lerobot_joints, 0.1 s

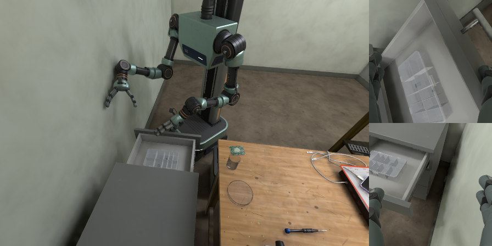R joints 24 -8 93 39 -81 29, 629 -23 737, 46 72 -52, 88 -45 16, 126, tips 0 -75 146, 12 74 147, -12 74 147. L joints -14 5 122 17 -64 7, 490 199 606, 67 -22 -71, -74 -18 -65, 126, tips 0 76 145, 12 -74 147, -12 -74 147. Torso joints 472. Camera 825 785 1349, -45 -55 -70, -79 61 3
{"right_j1.pos": 24.0, "right_j2.pos": -8.0, "right_j3.pos": 93.2, "right_j4.pos": 38.9, "right_j5.pos": -80.7, "right_j6.pos": 29.4, "right_grip.pos": 100, "right_thumb_x.pos": 0.0, "right_thumb_y.pos": -74.9, "right_thumb_z.pos": 145.6, "right_index_x.pos": 11.5, "right_index_y.pos": 73.6, "right_index_z.pos": 146.7, "right_middle_x.pos": -11.5, "right_middle_y.pos": 73.6, "right_middle_z.pos": 146.7, "left_j1.pos": -14.0, "left_j2.pos": 4.5, "left_j3.pos": 121.9, "left_j4.pos": 17.1, "left_j5.pos": -64.3, "left_j6.pos": 6.8, "left_grip.pos": 100, "left_thumb_x.pos": 0.0, "left_thumb_y.pos": 76.4, "left_thumb_z.pos": 144.7, "left_index_x.pos": 11.5, "left_index_y.pos": -73.9, "left_index_z.pos": 146.7, "left_middle_x.pos": -11.5, "left_middle_y.pos": -74.3, "left_middle_z.pos": 146.8, "t1.pos": 472.0}

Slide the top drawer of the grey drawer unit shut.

{"right_j1.pos": 24.0, "right_j2.pos": -8.1, "right_j3.pos": 93.2, "right_j4.pos": 38.8, "right_j5.pos": -80.7, "right_j6.pos": 29.4, "right_grip.pos": 100, "right_thumb_x.pos": 0.0, "right_thumb_y.pos": -74.9, "right_thumb_z.pos": 145.6, "right_index_x.pos": 11.5, "right_index_y.pos": 73.6, "right_index_z.pos": 146.8, "right_middle_x.pos": -11.5, "right_middle_y.pos": 73.6, "right_middle_z.pos": 146.8, "left_j1.pos": -9.5, "left_j2.pos": 7.0, "left_j3.pos": 118.1, "left_j4.pos": 11.7, "left_j5.pos": -63.4, "left_j6.pos": 13.0, "left_grip.pos": 100, "left_thumb_x.pos": 0.0, "left_thumb_y.pos": 74.7, "left_thumb_z.pos": 145.4, "left_index_x.pos": 11.5, "left_index_y.pos": -74.1, "left_index_z.pos": 146.6, "left_middle_x.pos": -11.5, "left_middle_y.pos": -74.1, "left_middle_z.pos": 146.9, "t1.pos": 471.9}
